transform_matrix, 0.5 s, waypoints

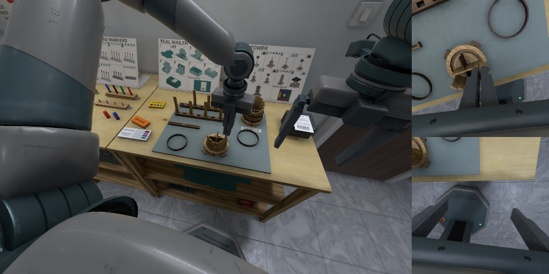R 399 -130 244, 0 0 -100, 0 -100 0, 128. L 501 89 123, 0 0 -100, -2 -100 0, 4. Base. Camera 127 29 521, 60 24 -76, 37 -93 0
right matrix: 1.000 -0.001 -0.003 0.399 -0.001 -1.000 -0.001 -0.130 -0.003 0.001 -1.000 0.244; gripper: 0.128
left matrix: 1.000 -0.022 0.002 0.501 -0.022 -1.000 -0.004 0.089 0.002 0.004 -1.000 0.123; gripper: 0.004
base: 0.000 0.000 0.000

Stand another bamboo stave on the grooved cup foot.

right matrix: 1.000 -0.001 -0.002 0.399 -0.001 -1.000 -0.002 -0.131 -0.002 0.002 -1.000 0.244
left matrix: 1.000 -0.022 0.002 0.501 -0.022 -1.000 -0.003 0.089 0.002 0.003 -1.000 0.110; gripper: 0.000
